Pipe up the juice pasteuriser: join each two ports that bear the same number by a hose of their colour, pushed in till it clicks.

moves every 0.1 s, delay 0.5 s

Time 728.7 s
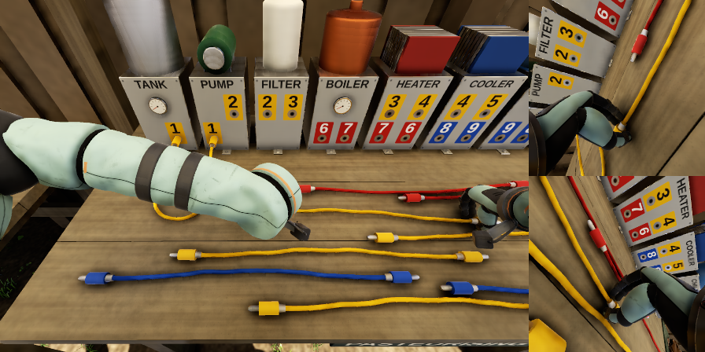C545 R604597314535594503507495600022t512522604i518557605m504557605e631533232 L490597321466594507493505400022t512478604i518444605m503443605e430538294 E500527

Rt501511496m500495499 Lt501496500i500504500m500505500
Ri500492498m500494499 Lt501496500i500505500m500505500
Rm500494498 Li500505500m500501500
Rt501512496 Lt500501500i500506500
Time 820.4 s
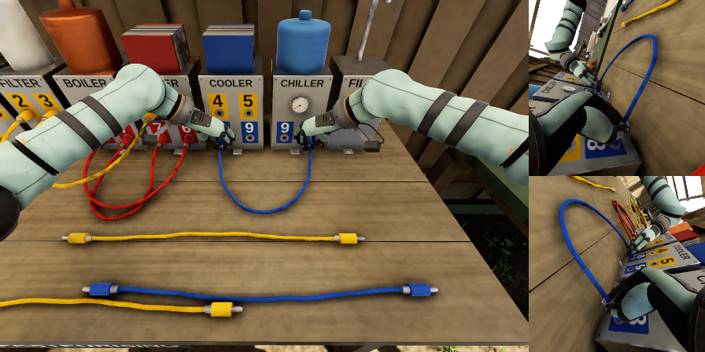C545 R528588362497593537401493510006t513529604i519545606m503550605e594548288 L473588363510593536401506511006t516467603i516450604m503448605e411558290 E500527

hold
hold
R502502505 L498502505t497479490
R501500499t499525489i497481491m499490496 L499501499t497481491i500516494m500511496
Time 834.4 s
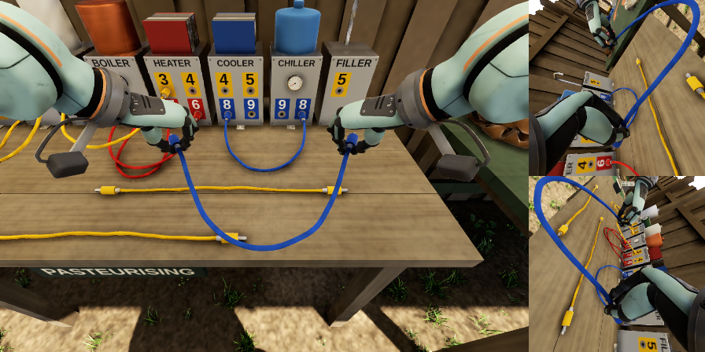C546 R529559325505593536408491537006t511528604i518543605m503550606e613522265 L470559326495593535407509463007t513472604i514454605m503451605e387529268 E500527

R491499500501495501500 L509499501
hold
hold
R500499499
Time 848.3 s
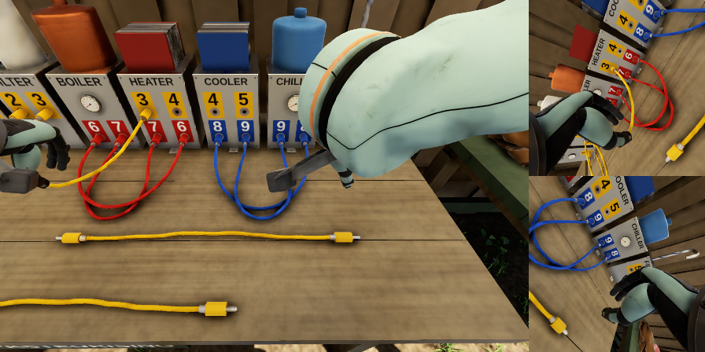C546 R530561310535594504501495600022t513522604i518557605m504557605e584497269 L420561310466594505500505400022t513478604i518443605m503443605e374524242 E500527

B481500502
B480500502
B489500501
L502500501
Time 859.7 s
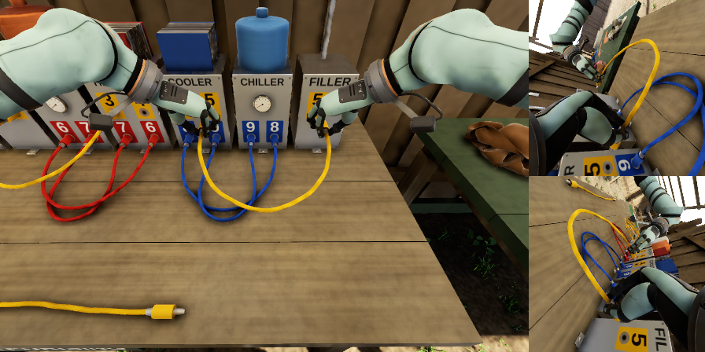C546 R530566345496593538400493506007t513528604i520544606m503550605e605531276 L470567344507593535400507502007t510472604i515455606m502451605e395538278 E500527

hold
hold
hold
R500498504 L500498503
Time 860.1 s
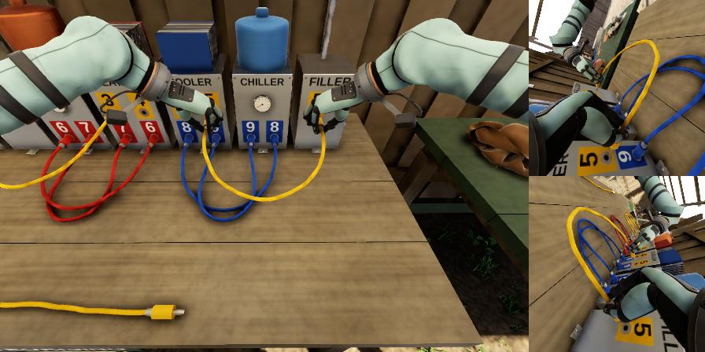C546 R530570352496593538400493507007t513528604i520544606m503550605e601534280 L470570351508594534400507503007t510472604i515455606m502451605e400541282 E500527

R500497509e490501507 L500498508
R501498509e490501507 L500498509
R500498507e491502506 L500498507
R500498506 L500498505
R500498505 L500498505
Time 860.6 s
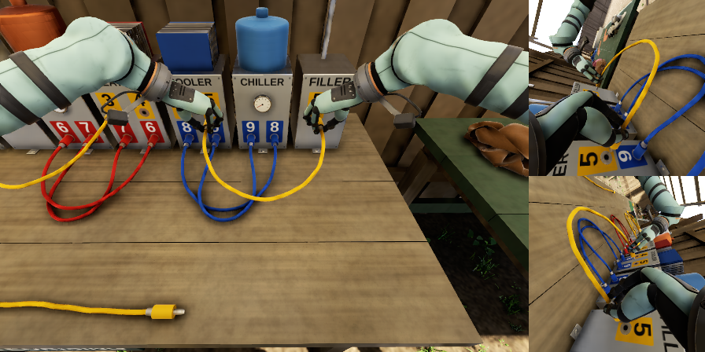C546 R530570353496592538400493507007t513528604i520544606m503550605e601534280 L470570352508593535400507502007t510472604i515455606m502451605e400541282 E500527

R500499505500501500500 L500498506500501500500
R500500506 L500499506
R500500504501501500500 L499499504
hold
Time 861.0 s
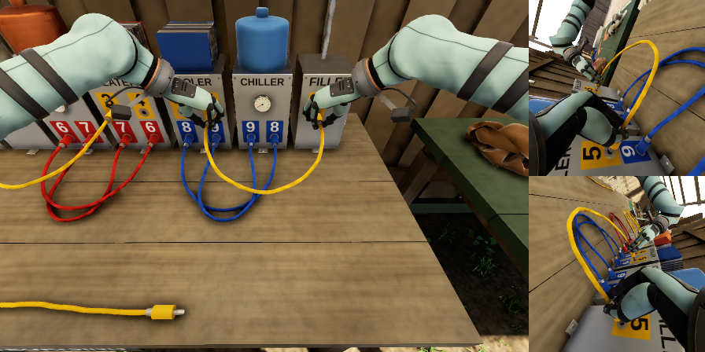C546 R530570357496593538400493507007t513528604i520544606m503550605e598534282 L470570356508593535400507502007t510472604i515455606m502451605e403541284 E500527

R500501503
hold
hold
hold
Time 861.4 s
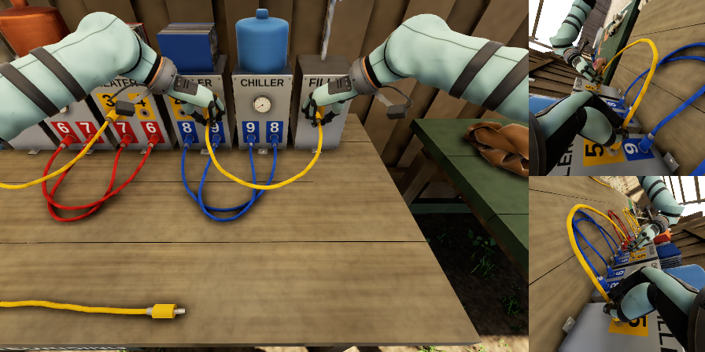C546 R530570360496593538401493507007t514528604i520545606m504550605e596535284 L470570359508594534400507503007t511472604i515455606m503451605e406542286 E500527

hold
hold
L500500501
R501500505t501527488i495482491m500491496 L499500503t505472488i501521490m501510496
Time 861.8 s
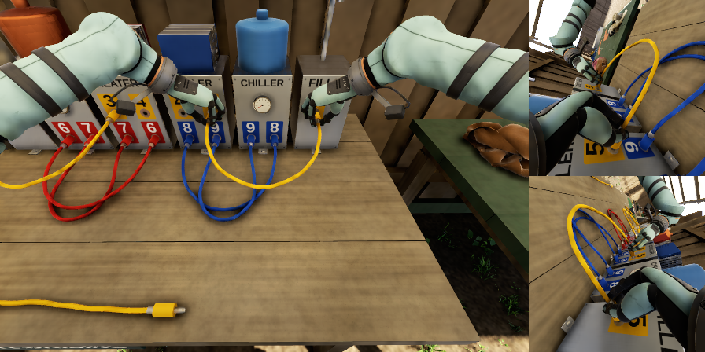C546 R530570361496592538401493508007t515528604i521545606m504550605e595535284 L470570360508594534400507503007t510472604i515456606m503451605e406542287 E500527

R502501508t502529487i495481491 L499501506t506470486i500522489m501511495
R502501508t502529486i496481490 L499501508
R503501510i496480490m501490496 L498501510t505470486i498522489
R503503513 L498502512
R503504515 L497504513500500501500
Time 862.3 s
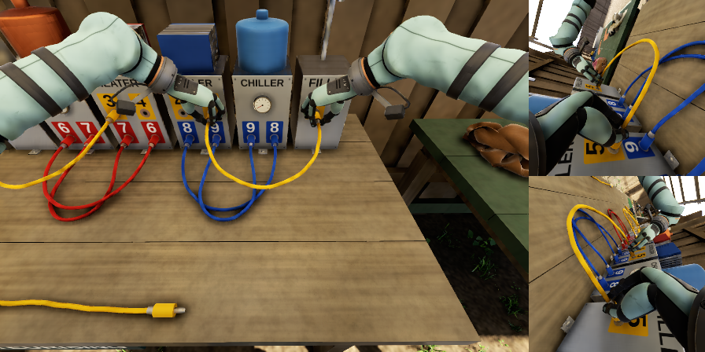C546 R530570361496592538401493508007t515528604i521545606m504550605e595535284 L470570360508593535400507503007t510472604i515456606m503451605e406542287 E500527

R504504516i497478489 L497504514
R505504516 L497504513
hold
R503504512 L497504511
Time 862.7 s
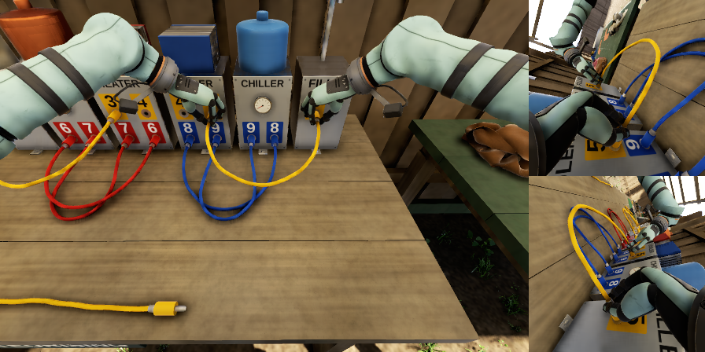C545 R530570363496592538401493507006t516529604i518546606m503550605e593537287 L470570363508593535400508504006t513472604i519456606m502452605e409543289 E500527

hold
R503504512
R503504511t498527488i496479490 L497504509t500473487i496523489m502511496
R502502506t498525489i496480491m500491496 L498502504t499475489i496521490m502510496
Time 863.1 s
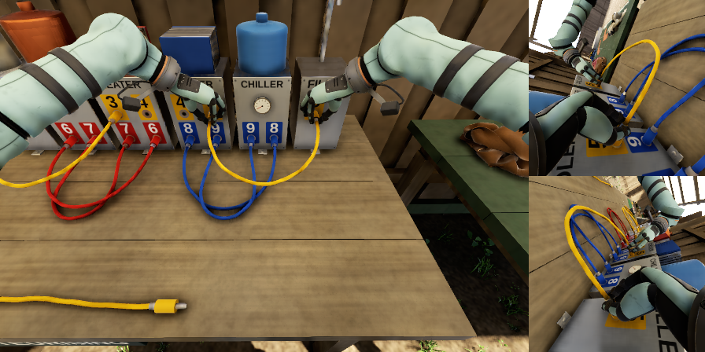C545 R530571367496592538401492507006t518529604i520546606m504550605e591538290 L469571366508594535400507505006t516471604i519454607m502451605e412544292 E500527

R501500500t497523490i496481491 L499500499t499477490i496520491e491495495
R500499498t498522491i497482492 L500499497t499478491m500509496
R500498496m500492497 L500498495i496519492
R501498496500501500500t498521492i497484493 Lt499479492i496518492m500509497
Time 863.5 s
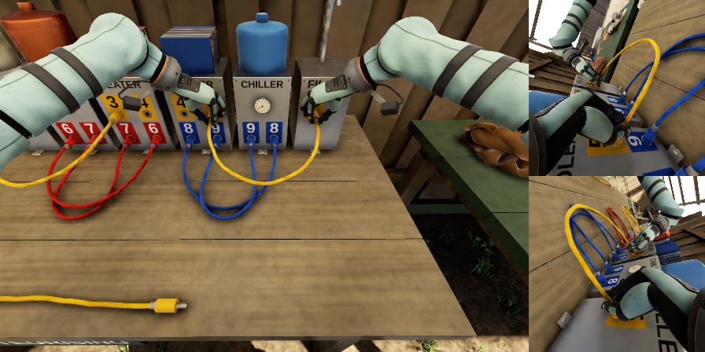C545 R530571367496592538401493507006t519529604i520546606m504550605e591539290 L469570366508593535400507505006t517471604i519454607m502451605e412544292 E500527

L500498496
hold
Rt499521492i494486494
L500497497
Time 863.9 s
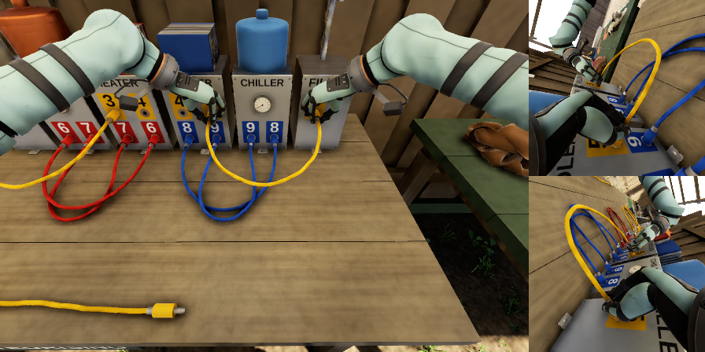C546 R530570363496592538401493508007t517528604i519546606m504550605e593537286 L470570362508594535400507504006t515471604i520455607m503451605e409542288 E500527

hold
R500497499t501520492i500484493
hold
hold
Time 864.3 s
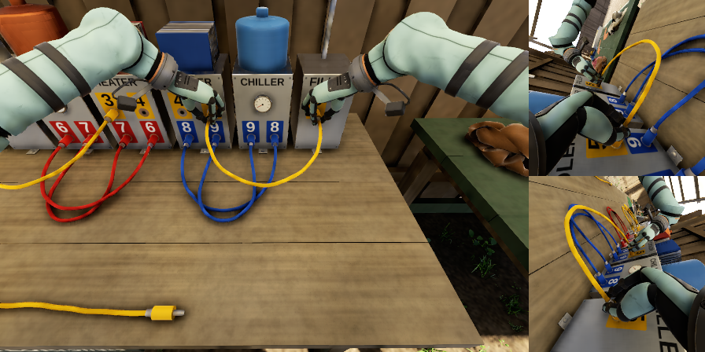C546 R530570362496592538401493508006t516528605i523544606m504550605e594536284 L470569361508594535400507504006t514472605i519455606m502451606e408541286 E500527

R501497499t501516494i501488495m500495498 Lt501482494i498512495m501505497
Rt500505498i501499498m500501499 L500499497t500494498i499500499m501499499
Rt499496500i501509500m500505500 Lt499504499i499490499m500493499
Rt499494500i502511499m500506500 Lt499506500i500486500m500492500
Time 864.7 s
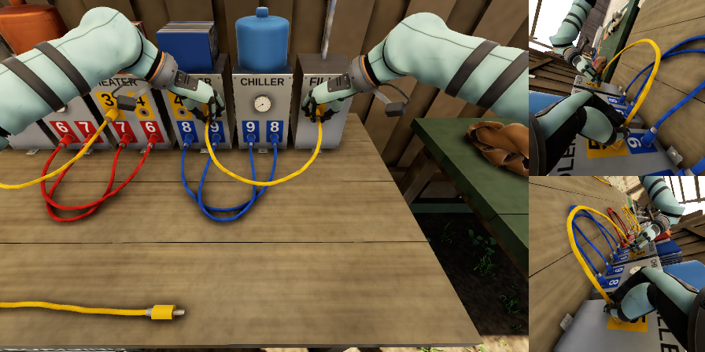C546 R530570361496592538401493508007t513528605i515546606m504550605e595536284 L470569361508593535400507504006t514472605i519455606m503452606e408541286 E500527

Rt499493500i502511499m500506500 L500498497t499507500i500488498m501493500
Rt499495500i501506499m500503500 Lt500504500i500494499m501497500
Rt500498500i500502500m500501500 Li499500499
R500499498
Rt500501500i500499501
R500497498
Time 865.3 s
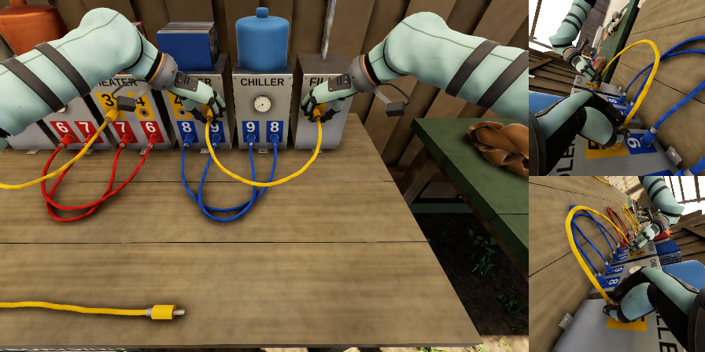C546 R530570362496592538401493508015t513526604i517552606m504554605e595536284 L470569361508594535400507504015t513475604i518448606m503446605e408541286 E500527

R500496498 L500497498t500499500
R501496498 L500495498
R501490495 L498489495
R500483491 L495483491501498500500
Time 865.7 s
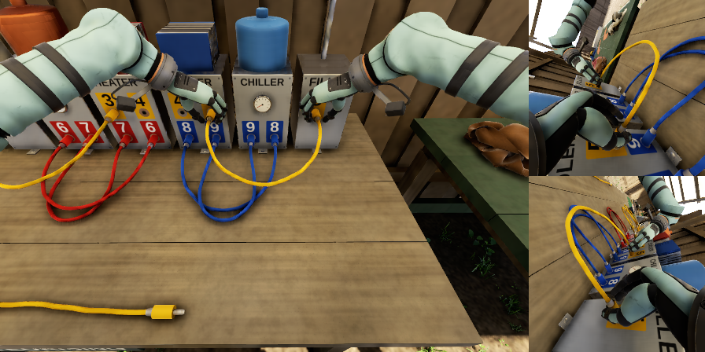C546 R530570362496592538401493508024t513521604i518558605m504557605e595536284 L470569361508594534400507504023t513478604i518443605m504443605e408541286 E500527

R498477482502502500500 L487477482501494499500
R495474472504505500500 L477473473501491500500
R491477463505508500500 L468476464501487500500
R489482458505511501500 L461483459501482500500
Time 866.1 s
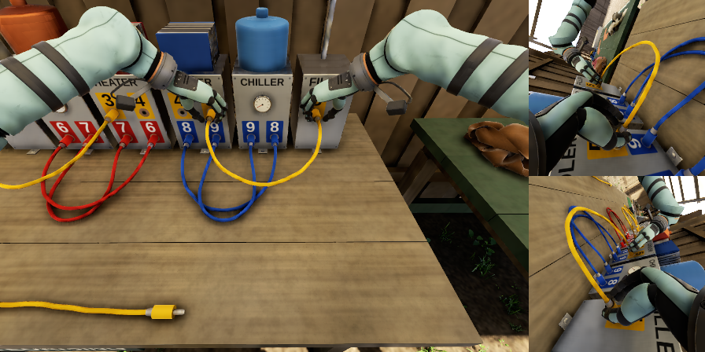C546 R530569361496592538401493508022t513522604i518557606m504557605e595535284 L470569361508594534400507504022t513478604i517444605m504443605e408541286 E500527

R488490458503517501500 L458490460500477499500
R488496462501523501500e500472486 L458495463499473499500
R488499467499526502500 L460499467499471500500
R490501471498528502500 L463501472499470500500
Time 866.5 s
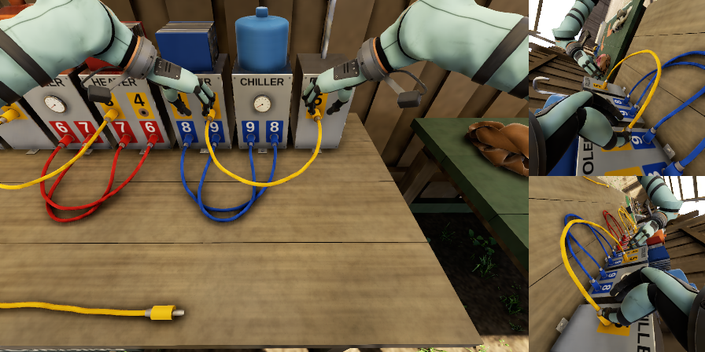C546 R530560354498591541401492512022t513522604i518557606m504557605e600529279 L464560353505593537400507496022t513478604i517444605m504443605e398536280 E500527

R491502475497529502500 L466503476498471500500
R491503477497529503500 L468503477498472500500
R491504478497529503500 L469504479499472500500
R492504479496530503500 L469504480499471500500
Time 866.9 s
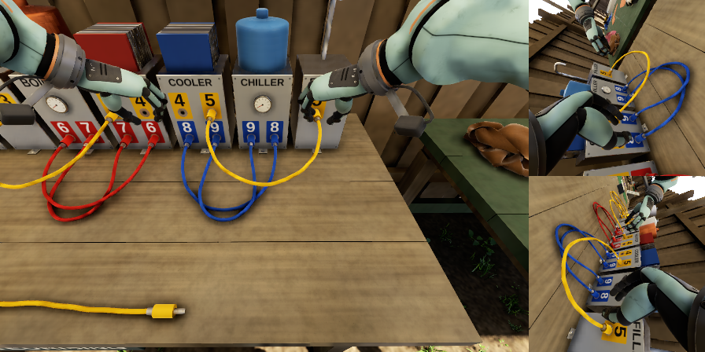C546 R525555337509589546407490536022t513522604i518557606m504557605e605518271 L445555337493592537408508462022t513478604i517444605m504443605e380529259 E500527

R492504480496530502500 L470504480498471500500
R492504480497529502500 L471504480498472499500
R493503482497527502500e460476496 L473503482499474500500
R495502484497524502500 L476503484499478500500
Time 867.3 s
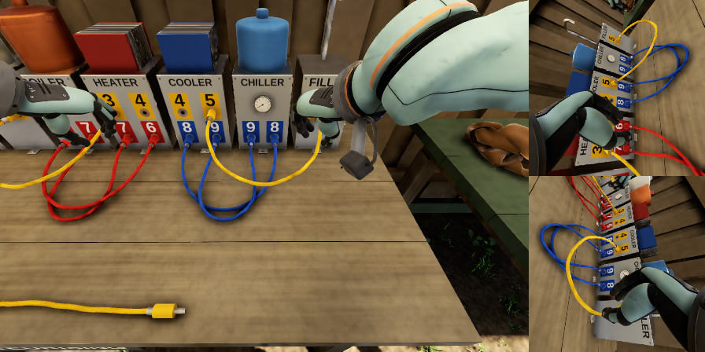C546 R521557326524590536432489572022t513522604i518557606m504557605e597509271 L429557326478593529433507426022t513478604i517444605m504443605e373526242 E500527

R497502487498518502500 L483502488499483500500
R498501491499512501500 L490500492499488501500
L495499496500494501500
R501499498500502500500 L499498498
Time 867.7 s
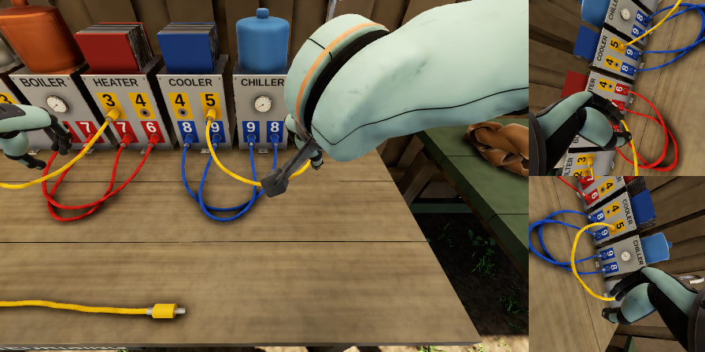C546 R518560316533593518471492595022t513522604i518557606m504557605e581498272 L415559317469594516472506404022t513478604i517444605m504443605e371526233 E500527

L501498498500500500500
hold
L501498499
hold
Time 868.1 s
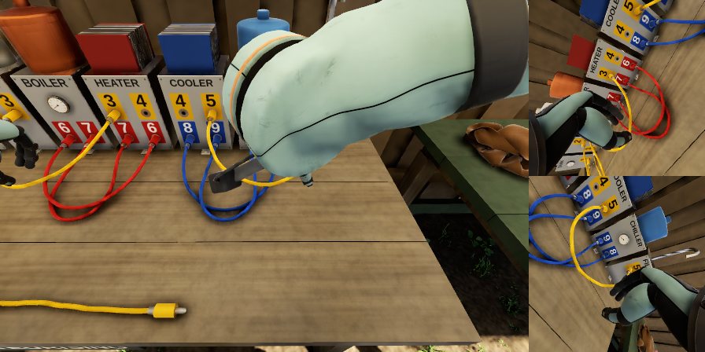C546 R516561311534594506499494600022t513522604i518557606m504557605e569491270 L406561311466594506498505400022t513478604i517444605m504443605e371526230 E500527

R501499500
L502498500
hold
hold
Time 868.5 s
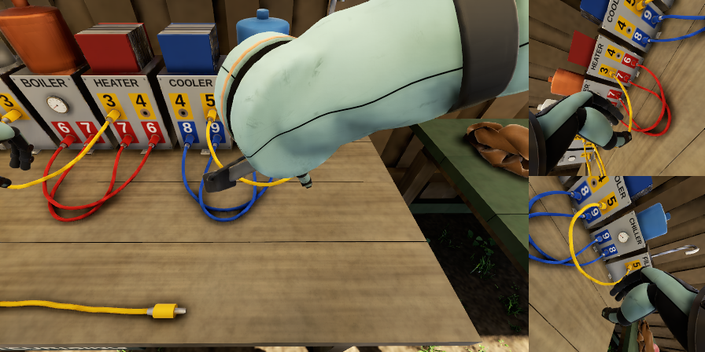C546 R516561310534594505501494600022t513522604i518557606m504557605e568491269 L406561311465594505500506400022t513478604i517444605m504443605e371526229 E500527

hold
B498504500
B493513500
L499498498 B487523501
B480533501
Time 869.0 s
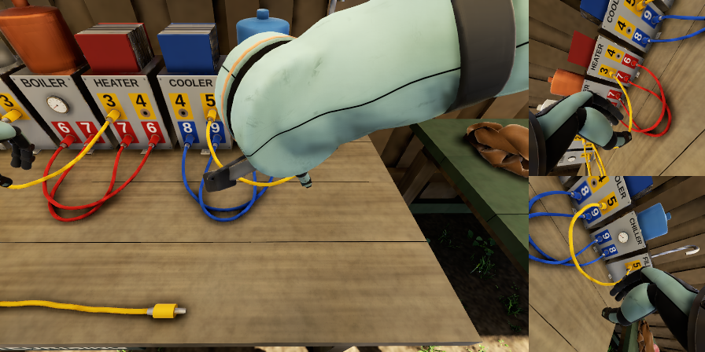C546 R516561311534594505501495600022t513522604i518557606m504557605e568491269 L406561311465594505500506400022t513478604i517444605m504443605e371526230 E500527

R496497497500500500500 B475541501
B472547501
R499498499 B469551501
B468554501
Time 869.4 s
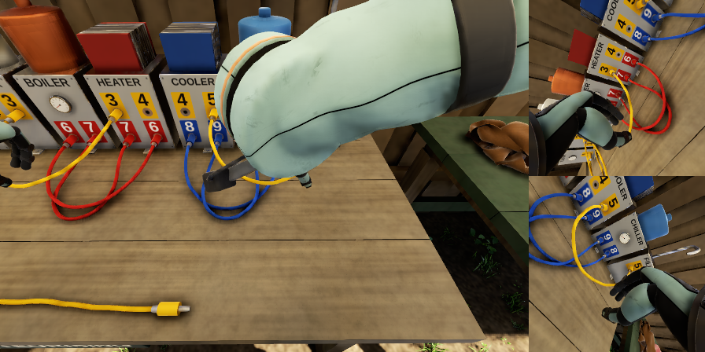C546 R515562310534594505501495600022t513522604i518557606m504557605e567491269 L405561311465593505500505400022t513478604i517444605m504443605e370525229 E500527

B468554502
B469551502
B472546501
B476540501
